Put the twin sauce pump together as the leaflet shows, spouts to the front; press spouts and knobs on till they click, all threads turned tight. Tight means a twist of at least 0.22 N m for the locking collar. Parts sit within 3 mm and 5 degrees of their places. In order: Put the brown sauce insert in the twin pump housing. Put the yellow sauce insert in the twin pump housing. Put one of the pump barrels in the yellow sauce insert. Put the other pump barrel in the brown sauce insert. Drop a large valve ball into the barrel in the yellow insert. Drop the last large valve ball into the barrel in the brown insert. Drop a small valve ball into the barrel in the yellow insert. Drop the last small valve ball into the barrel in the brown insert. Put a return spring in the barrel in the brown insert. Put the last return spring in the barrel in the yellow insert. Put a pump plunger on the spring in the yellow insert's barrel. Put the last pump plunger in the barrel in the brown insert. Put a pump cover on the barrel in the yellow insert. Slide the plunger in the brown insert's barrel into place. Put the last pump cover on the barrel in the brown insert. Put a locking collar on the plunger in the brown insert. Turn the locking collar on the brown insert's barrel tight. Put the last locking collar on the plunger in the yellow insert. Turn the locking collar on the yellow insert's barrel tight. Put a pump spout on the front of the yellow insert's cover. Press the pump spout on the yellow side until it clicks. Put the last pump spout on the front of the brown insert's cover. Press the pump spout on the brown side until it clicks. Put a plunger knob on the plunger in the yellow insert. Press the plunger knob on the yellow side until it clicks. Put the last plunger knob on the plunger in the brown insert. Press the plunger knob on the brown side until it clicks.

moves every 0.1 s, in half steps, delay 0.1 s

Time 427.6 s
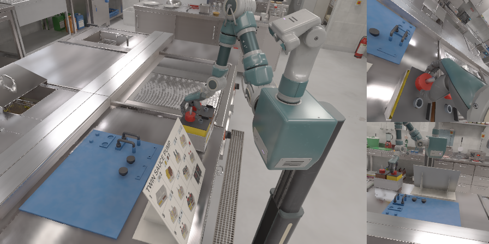C535 R522679527500600500412500547047t514515624i524578626m506578626r490542556l478542551e558551520

R503500497500500500500t500497500i500503500m500503500
Rt501493500i500507500m500508500r500498502l500499501
R501498499i500506500m500507500r500499506l501498505
Rt501496500i500503500m500503500r500499506l500498504
R501498499l501499506
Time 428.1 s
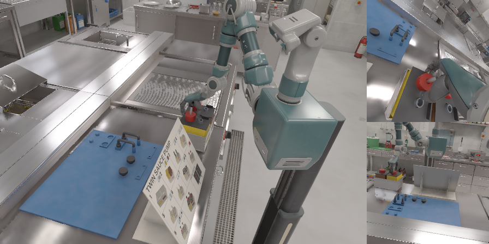C535 R522679527500600500412500547062t515509624i524585626m506586626r490540560l478540554e558552520

Rr500500502l500499504
Rr500500502l501499504
Rr500500502l500500502
Rr500500502
Rt500501500r500500502
R503500497500484500500
